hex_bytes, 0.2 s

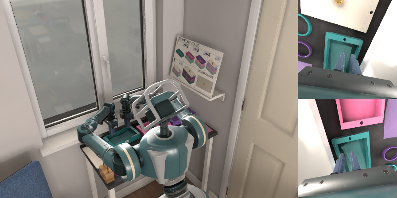R -179 1154 1539, -1 100 -1, 61 0 -79, 18. L -278 1154 1463, -1 100 0, -61 -1 80, 18. Base. Camera 1240, -1 52 85, 100 2 0

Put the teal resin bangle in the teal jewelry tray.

80383275A800800800D538027CA75B800800800D65800800800
